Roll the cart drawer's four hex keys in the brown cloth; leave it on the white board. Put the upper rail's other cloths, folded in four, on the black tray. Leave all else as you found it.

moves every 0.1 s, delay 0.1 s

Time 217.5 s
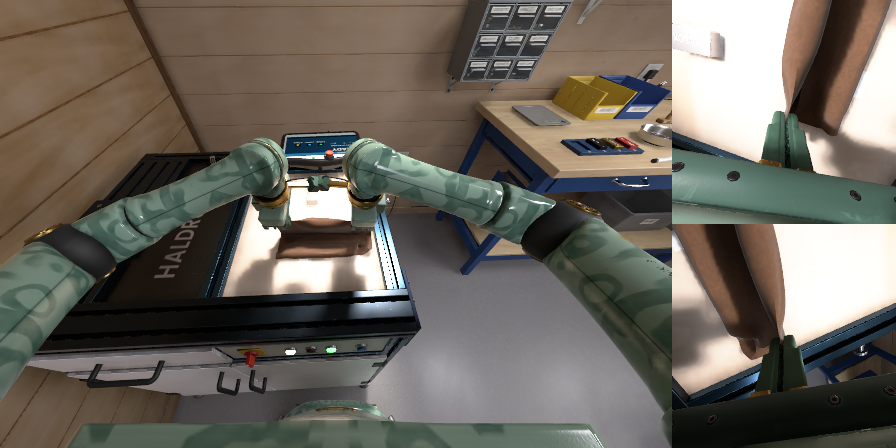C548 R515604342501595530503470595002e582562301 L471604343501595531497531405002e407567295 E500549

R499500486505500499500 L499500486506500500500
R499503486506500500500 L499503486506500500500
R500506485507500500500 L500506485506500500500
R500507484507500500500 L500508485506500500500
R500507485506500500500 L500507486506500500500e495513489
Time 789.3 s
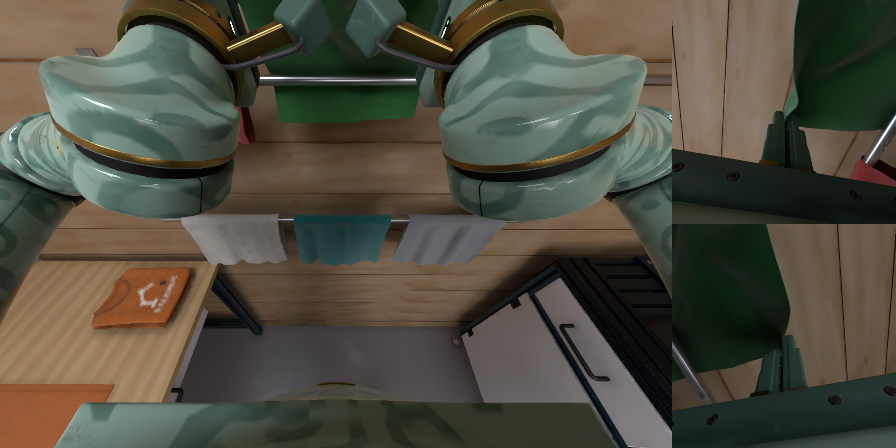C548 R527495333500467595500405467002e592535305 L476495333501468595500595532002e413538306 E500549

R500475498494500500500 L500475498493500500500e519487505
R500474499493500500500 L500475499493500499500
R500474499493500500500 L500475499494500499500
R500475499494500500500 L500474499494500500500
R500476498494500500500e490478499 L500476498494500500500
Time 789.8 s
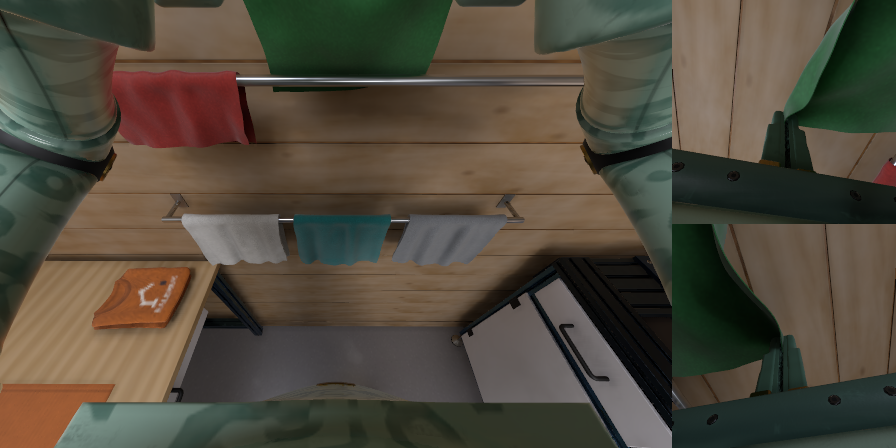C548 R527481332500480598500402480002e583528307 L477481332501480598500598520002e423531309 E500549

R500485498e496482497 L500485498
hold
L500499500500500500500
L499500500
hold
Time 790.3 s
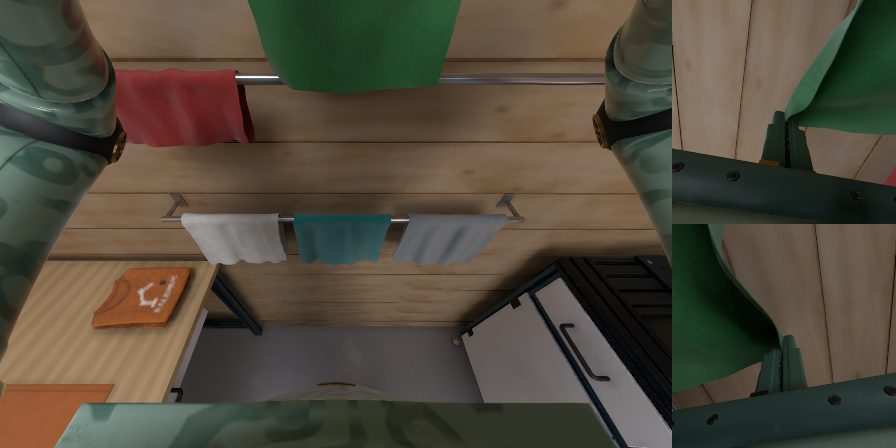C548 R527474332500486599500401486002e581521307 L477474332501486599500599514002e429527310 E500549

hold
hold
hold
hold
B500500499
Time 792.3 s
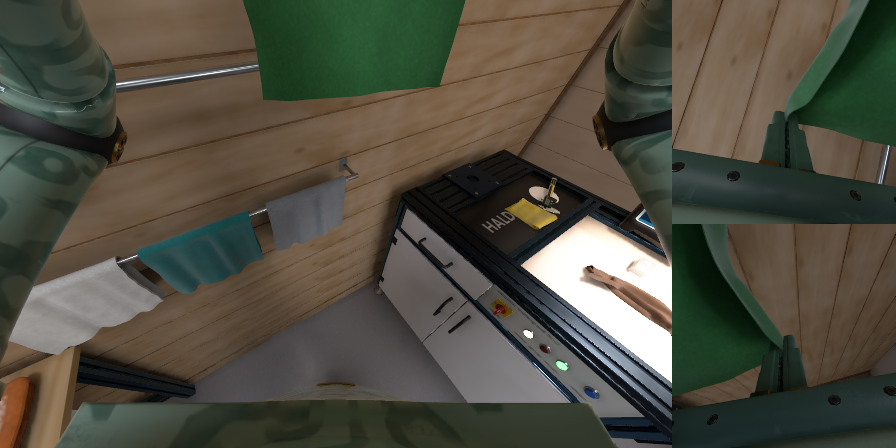C548 R527474332500486599500401486002e581521306 L477474332501486599500599514002e429527309 E500549

B489478429
B490480434
B491482440
B492484447
B493486455
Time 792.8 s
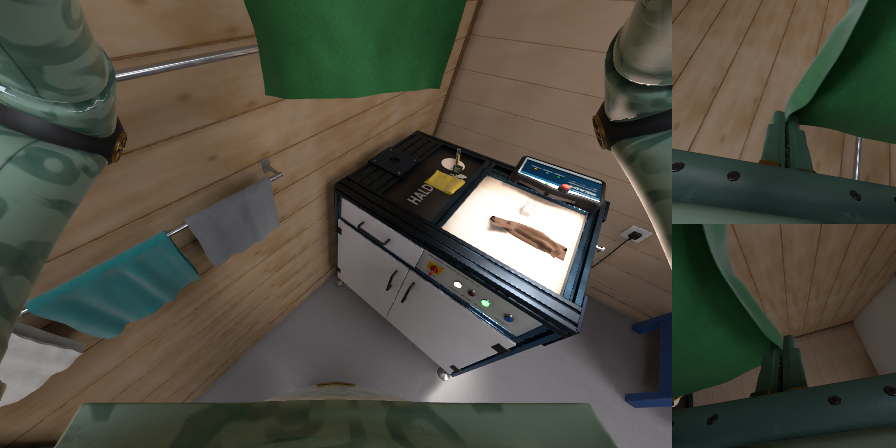C548 R527474332500486599500401486002e581521307 L477474332501486599500599514002e428527310 E500549

R499499499 B495488463
B496491473
B497495483
B499498492
B501500497
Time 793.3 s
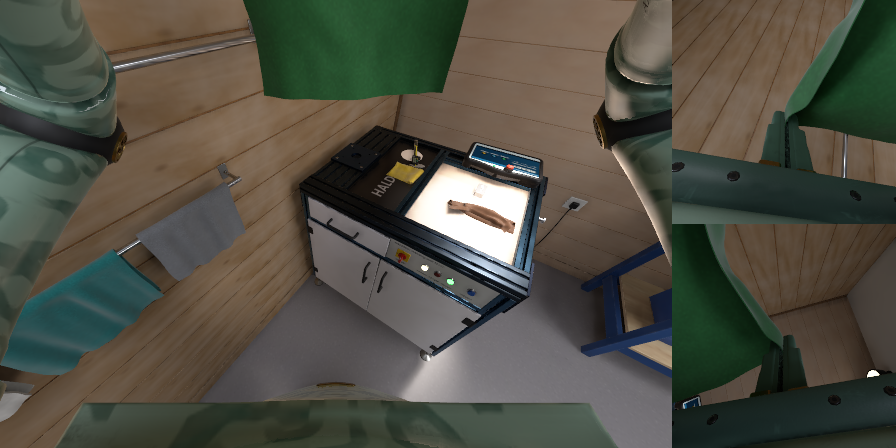C548 R527474332500486599500401486002e581521306 L477474332501486599500599514002e429527310 E500549

B504501497
B506501494
B508501490
B511501487
B514502485
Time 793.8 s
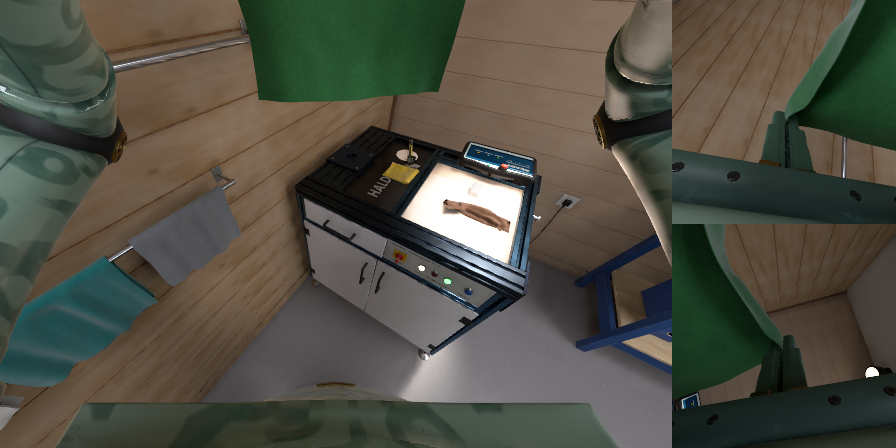C548 R527474332500486599500401486002e581521307 L477474332501486599500599514002e429527310 E500549

B516502482
B518502479
B520502476
B521502474
B523503472
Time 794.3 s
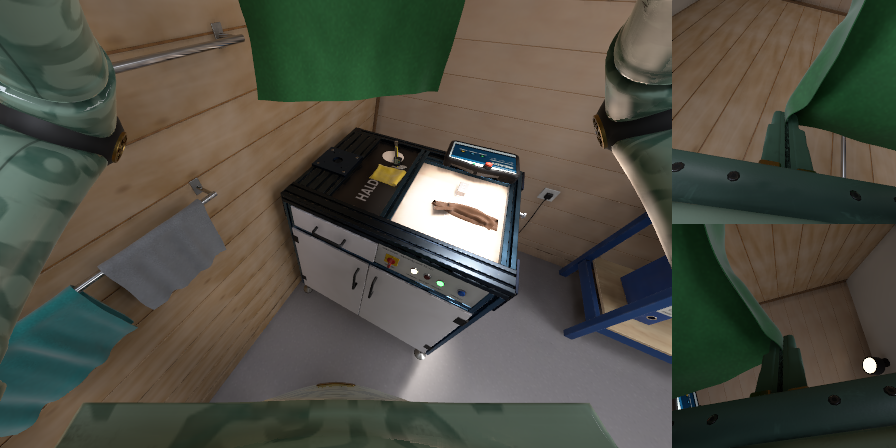C548 R527474332500486599500401486002e581521307 L477474332501486599500599514002e429527310 E500549

B525503470
B526503469
B527503468
B528503467
B529503466
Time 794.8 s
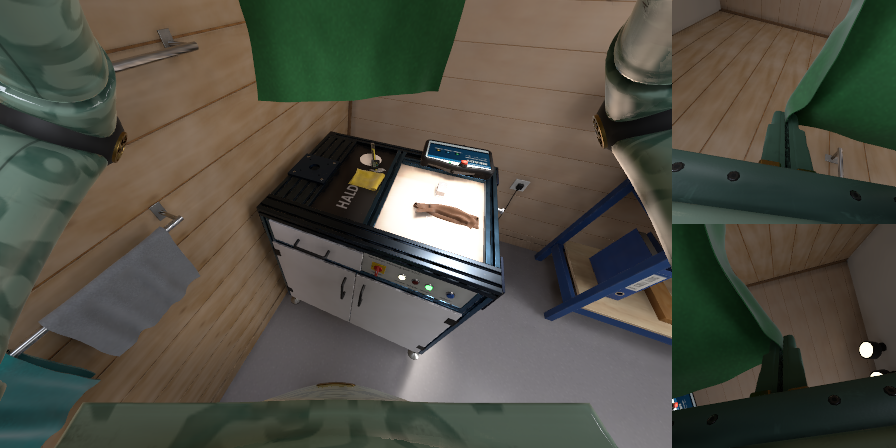C548 R527474332500486599500401486002e581521306 L477474332501486599500599514002e429527310 E500549

B530503465
B530503465
B529503465
B529503465
B529503466
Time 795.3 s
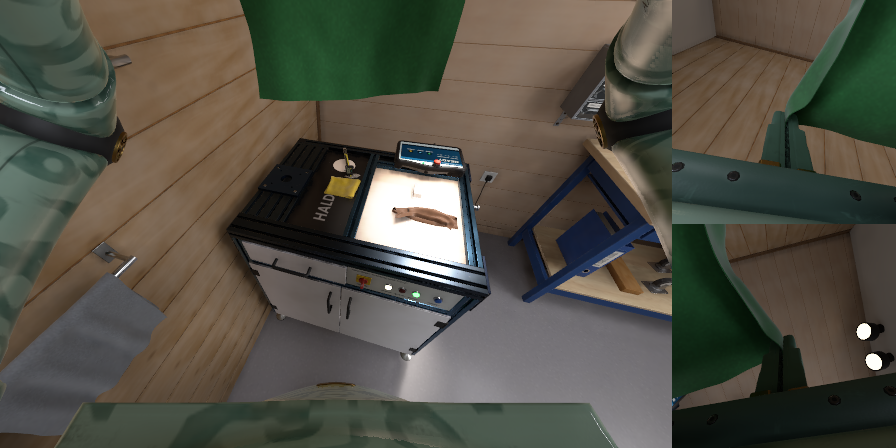C548 R527474332500486599500401486002e582521307 L477474332501486599500599514002e430527312 E500549

B528503467
B527503468
B526503469
B525503471
B523502473
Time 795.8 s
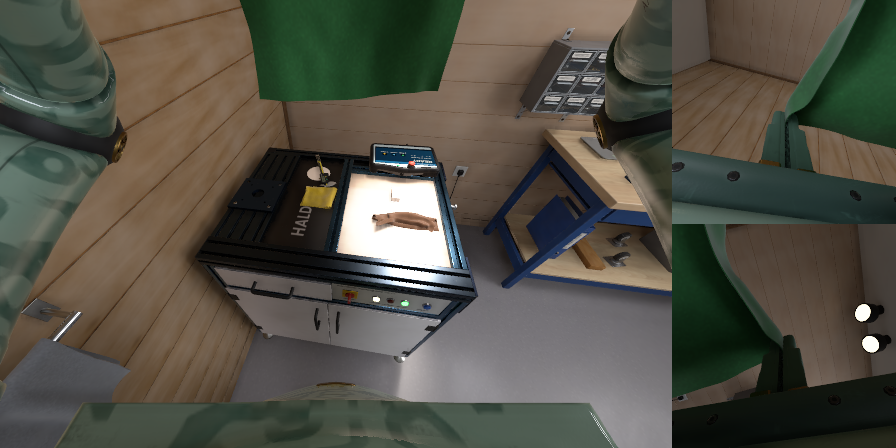C548 R527474332500486599500401486002e581521306 L477474332501486599500599514002e429527309 E500549

B521502474
B519502477
B517502480
B515502482
B513502484
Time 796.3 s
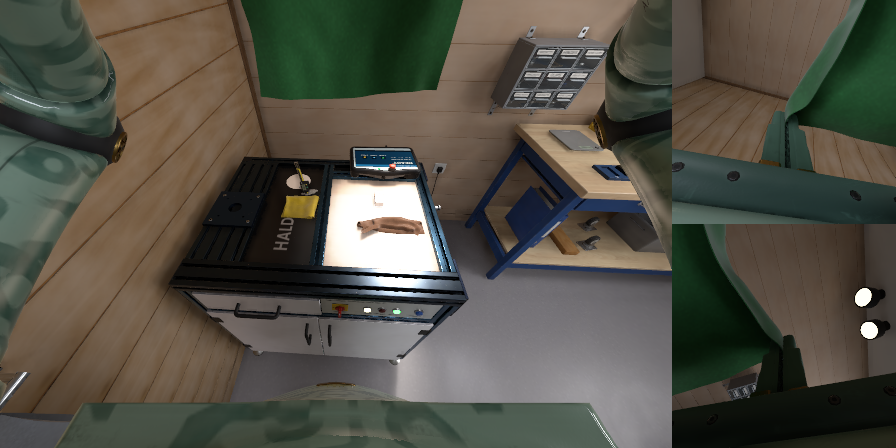C548 R527474332500486599500401486002e581521306 L477474332501486599500599514002e429527309 E500549

B511501487
B508501491
B505501494
B503500496
hold
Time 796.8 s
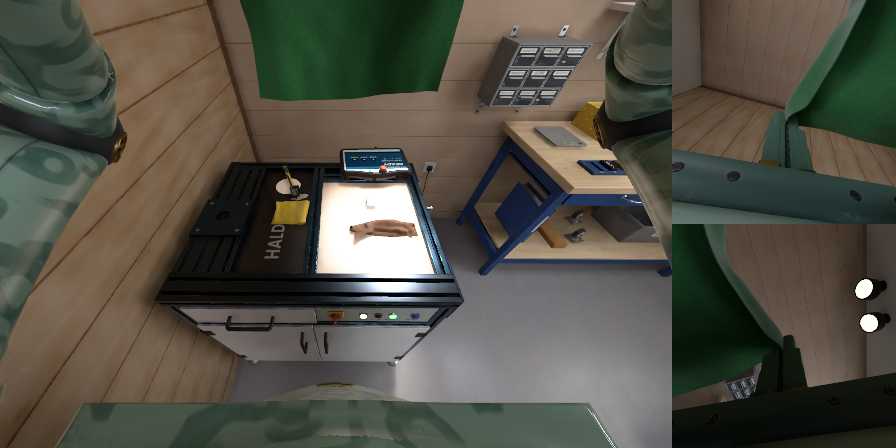C548 R527474332500486599500401486002e581521306 L477474332501486599500599514002e429527309 E500549

hold
hold
hold
hold
hold
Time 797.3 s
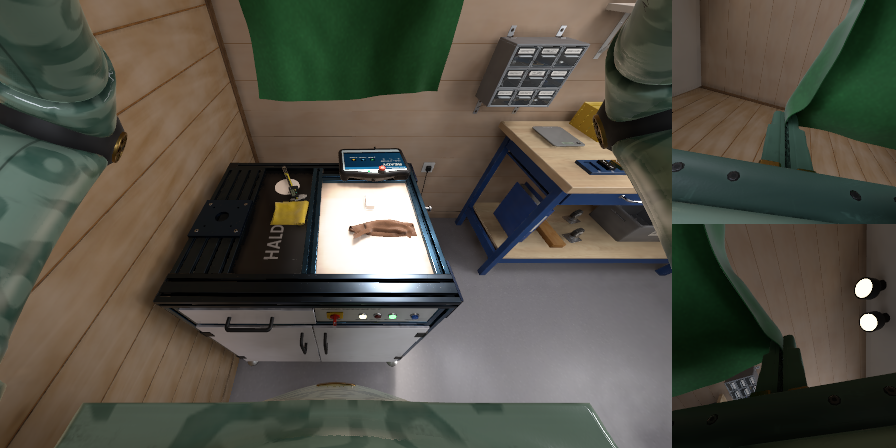C548 R527474332500486599500401486002e581521306 L477474332501486599500599514002e429527310 E500549

R500502500 L500502500
R500507500e502505500 L500507500e505511502
R500513500e503509500 L500513500e509520504
R501518501e504513500 L501518500e511524504
R501521501e505515500 L501522500e511529505
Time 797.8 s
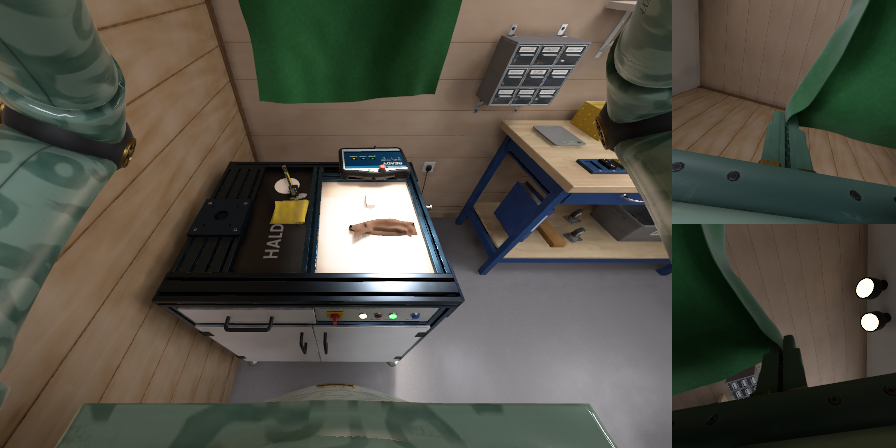C548 R527475332500486599500401486002e582521306 L476475332501486599500599514002e430529310 E500549

R500524500e505516501 L500524500e511531505
R499521499e503514501 L500520500e501519503
R500516499e503511500 L500515500e488504501
R500518500499500500500e504512500 L500518499e478498498
R500519500e505511500 L499519500e478498497
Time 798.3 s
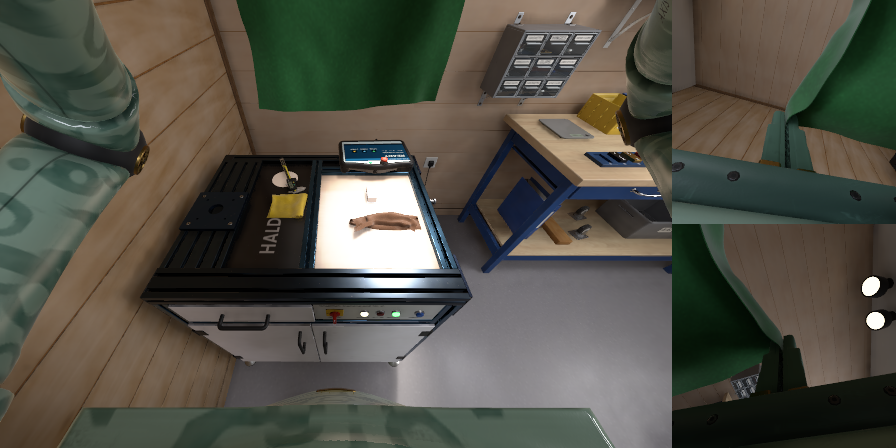C548 R527477330500485599500401485002e584519304 L477476330501486599500599514002e431531310 E500549

R500516500e505509499 L499516500e484500498
R500518500e505510499 L500518500e488504499
R500521500e506510499 L500520500e486505497
R500517499e506507498 L500518500e488502497
R500516499e506506498 L500516499e489502496
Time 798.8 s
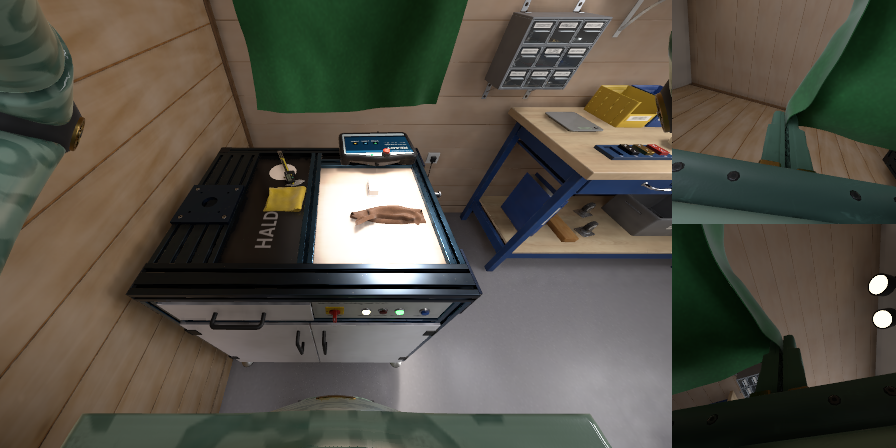C548 R527477328500486599500401486002e587514301 L477476328501486599500599514002e422520306 E500549

R500517499e506506497 L500516499e489501496
R500517500e506506497 L500517499e489501496
R500517500e506506497 L500517500e490501495
R500516499e506505496 L500516500e490500494
R500518499e507505495 L500518499e489500493
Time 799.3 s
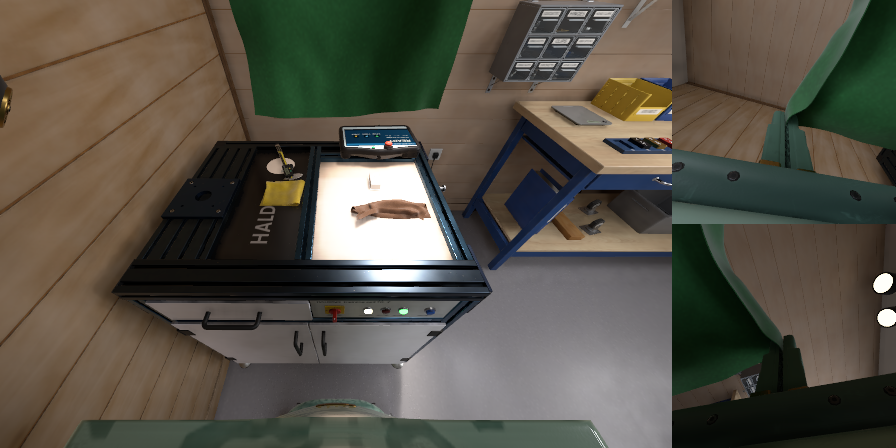C548 R527477325500486599500401486002e590509297 L477477325501486599500599514002e416513301 E500549

R500518499e506505495 L500518499e490501493
R500517499e506504494 L500517499e491500492
R500518499e507503492 L500517498e491500491
R500518498e507503491 L500518498e491500489
R500516498e506503491 L500515498e492500488
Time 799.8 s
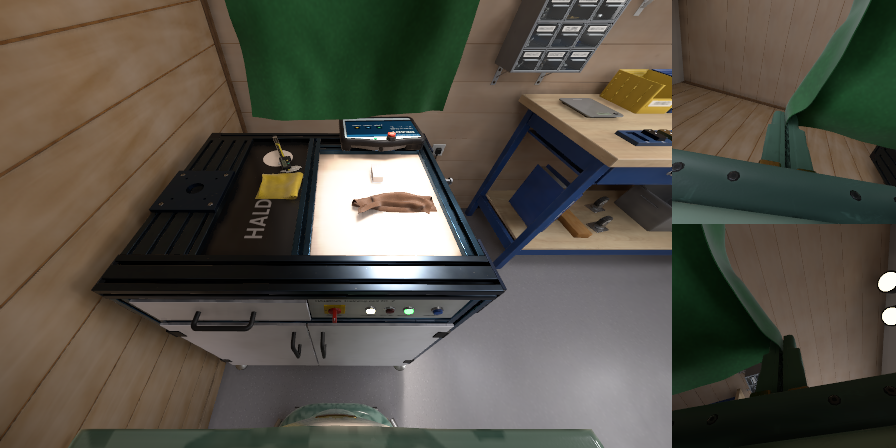C548 R527476321500486599500401486002e594499290 L476476321500486599500599514002e411501293 E500549

R500511498e505501490 L500510498e493498488
R500505498e505495489 L500505497e494494487
R500501497e504493491 Le495493490
hold
hold
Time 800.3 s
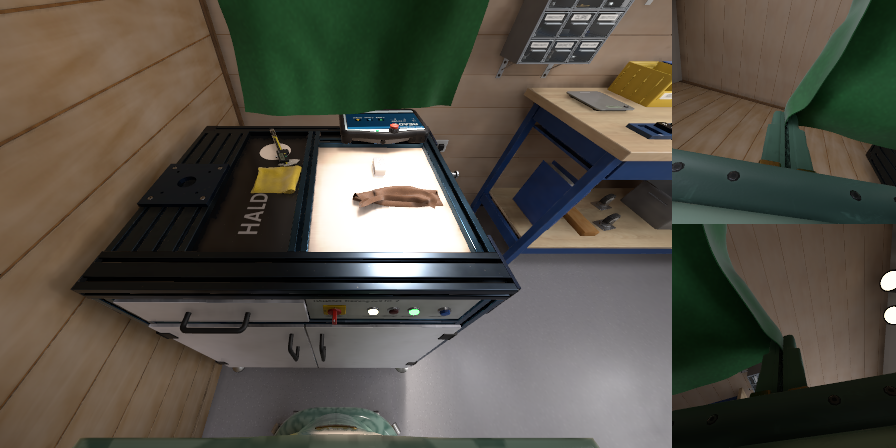C548 R527473317500486599500401486002e596491281 L476473317500486599500599514002e407491283 E500549

hold
hold
hold
R500499499
hold
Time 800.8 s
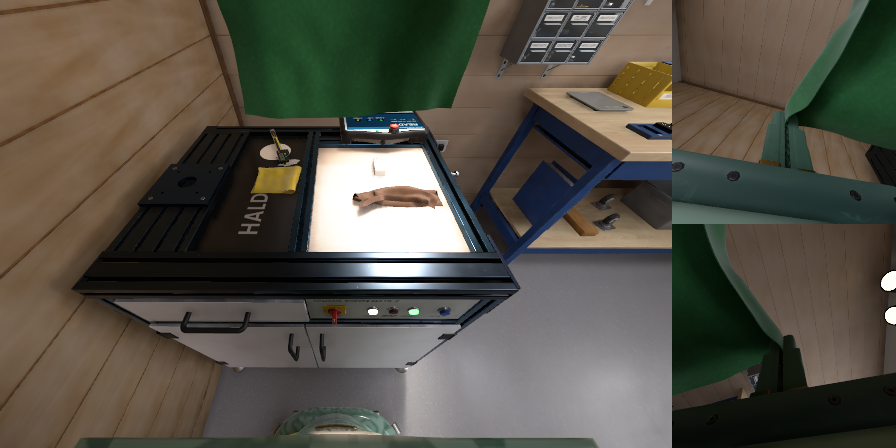C548 R527473317500486599500401486002e597491281 L476473317501486599500599514002e407491283 E500549

hold
hold
hold
R494512504495500500500 L494512504494500500500
R488524509489500500500 L488524509489500500500
R485527511486500500500 L484528511487500500500
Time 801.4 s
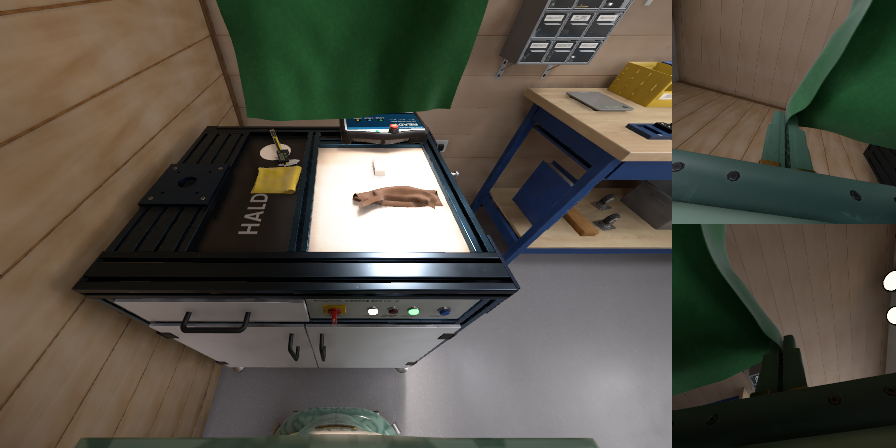C548 R527474317500487599500401487002e596490282 L476474318501487599500599513002e406492283 E500549

R485528511486500500500 L484527511486500500500
R486528510486500500500 L486527510486500500500
R486528510486500500500 L486528509486500500500
R486527510486500500500 L485528510486500500500
R486527509486500500500e486506511 L485527510486500500500
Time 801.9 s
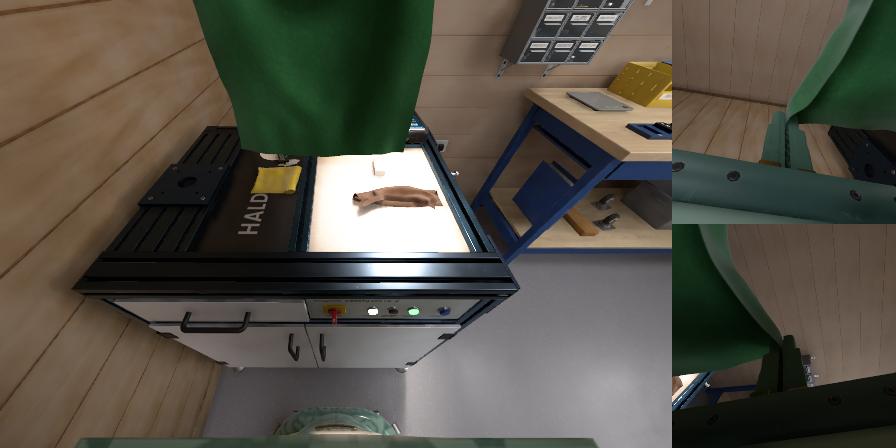C548 R518491324500515599500401515002e589490285 L467491324501515599500599485002e397499283 E500549

R486527509487500500500e485508512 L486527509486500500500
R486527509487500500500e486509512 L486528509486500500500
R486527509486500500500 L485527509486500500500
R485526508487500500500 L485527508487500500500
R486527506489500500500 L486527507489500500500e490518499
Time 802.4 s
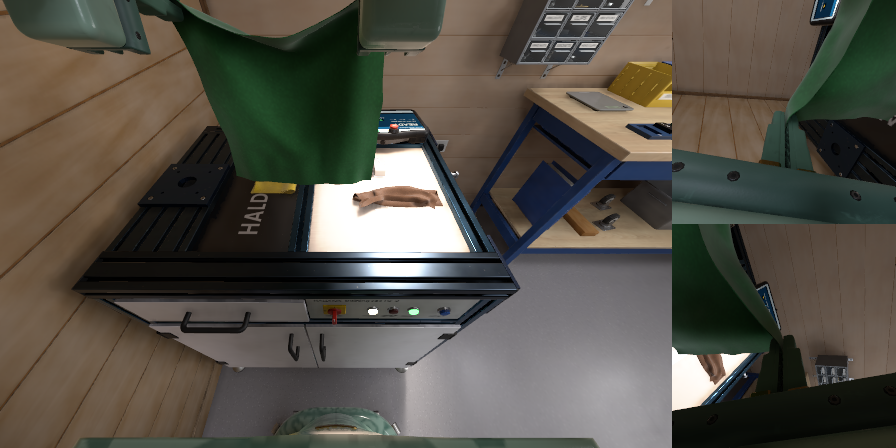C548 R510506330501540591500409540002e581494291 L459506330501541591499591459002e390509283 E500549

R487527505491500500500 L487527505491499500500e491519500
R488526505492499500500 L487527504491499500500
R488526504492499500500 L487526504491500500500
R487526504492500500500 L487526504492500500500
R487527504492500500500 L487526504492500500500
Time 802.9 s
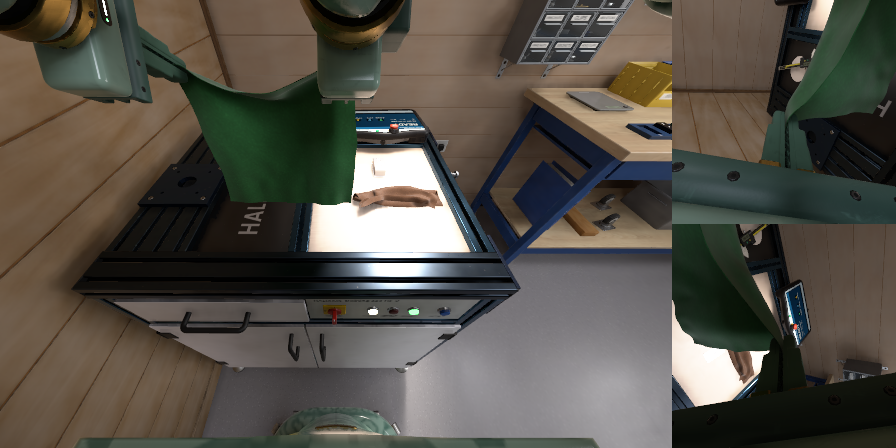C548 R503521333501556583500417556002e574499296 L452521333501557582500582443002e385518281 E500549

R487526504492500500500e488519511 L487527504492500500500
R487526504492500500500e487518510 L487527504492500500500
R487526504492500500500e488516508 L487526504492500500500
R488525504492500500500 L488524504492500500500
R493520505494500501500 L492520505494500500500
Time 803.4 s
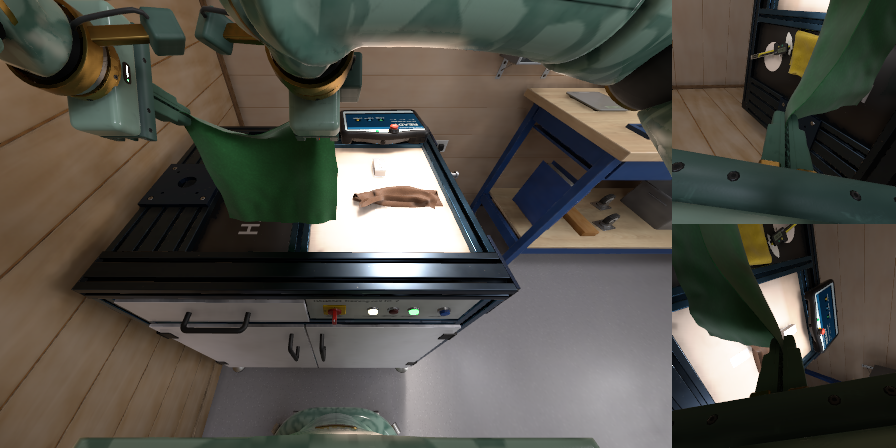C548 R496536336501568573500427568002e567508301 L444536336501569573500573431002e380527278 E500549

R497514507497500501500 L497514506497500500500
R499512507498499500500 L499512506498500500500
R499512506498499500500 L499511507498500500500
R499511507498500500500 L498512507498500500500
R499511507498500500500 L499512507498500500500
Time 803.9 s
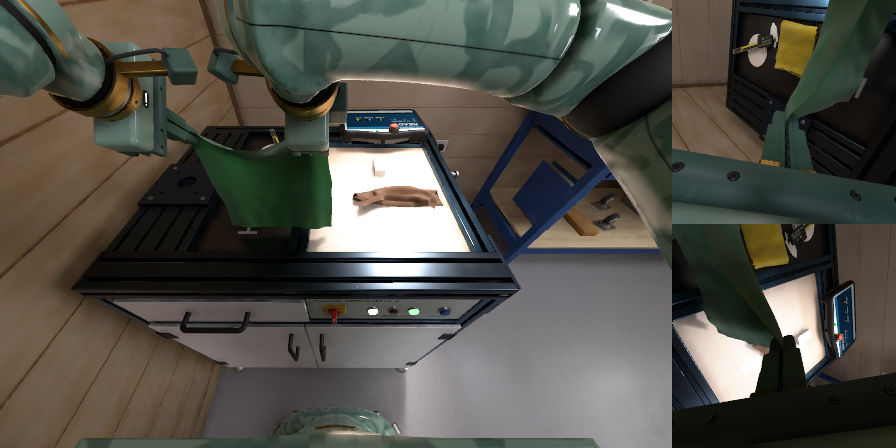C548 R493545340500574567500433574002e565515304 L442545339501574567499567426002e379532278 E500549

R499511509498500500500 L499511508498500501500
R500512510 L500512510
R500512512 L501512512499500500500
R500512512499500500500 L500512512
R500512512 L500512512
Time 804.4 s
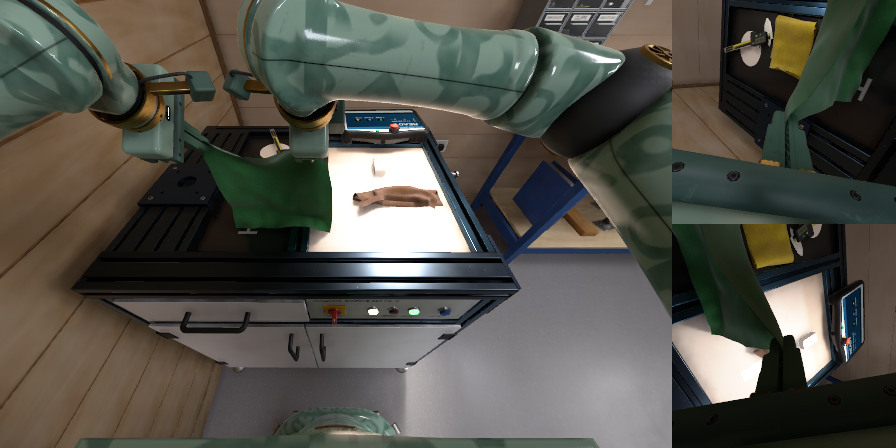C548 R493552345501576565500435576002e564521306 L442552345500576565499565424002e380536280 E500549

R500512513e500517502 L500513512
R500513513e499518502 L500513513500500500500
R500514513 L500513513
R500514513 L500514513
R501512513 L500513513
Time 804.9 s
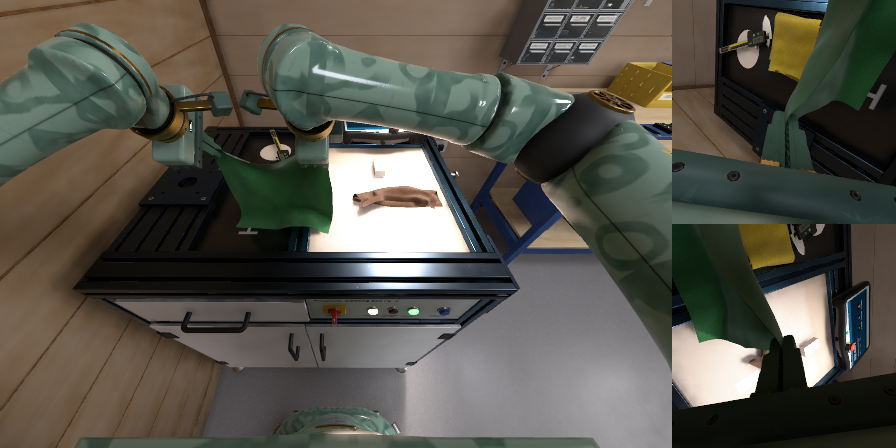C548 R493560353501577564500436577002e563530307 L442560353500577564499564423002e382542282 E500549

R501513513 L501513512500500500500
R500513513 L500513513
R500513513 L500514513
R500513513 L500513513
R500513513 L500513513
